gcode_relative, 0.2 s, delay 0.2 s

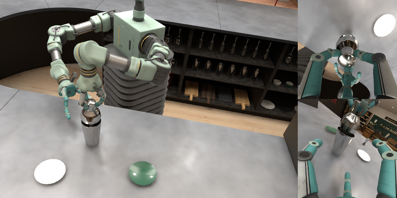R 524 248 127, 9 98 -18, 99 -10 -5, 135, tips 0 -76 147, 65 38 147, -65 38 147. L 514 386 237, -1 -2 -100, 87 50 -2, 38, tips 0 26 145, 23 -14 146, -24 -14 145. Camera 864 1155 942, -51 -60 -62, -80 59 10

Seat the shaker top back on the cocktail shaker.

T1 G91 G1 X0.0 Y0.0 Z0.0 A0.0 B0.0 C0.0 S135.1
T2 G91 G1 X0.0 Y0.5 Z-3.3 A-0.1 B0.2 C0.0 S23.1
